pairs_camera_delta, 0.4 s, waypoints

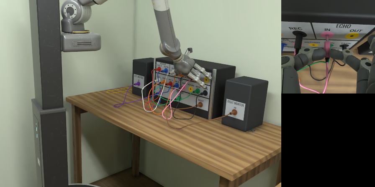R 294 -85 1730, 53 55 64, 65 22 -73, 7, tips 0 -17 159, 30 94 177, 0 12 161, -30 95 177. Camera 599, 3 -96 -27

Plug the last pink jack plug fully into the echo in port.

position x=+5 y=+1 z=+5 rotation rx=-1.4 ry=-0.5 rz=+1.3 grip=-7 thumb thumb_x=+0 thumb_y=+21 thumb_z=-15 index index_x=+0 index_y=+0 index_z=+0 middle middle_x=+0 middle_y=-33 middle_z=-26 ring ring_x=+0 ring_y=+0 ring_z=+0
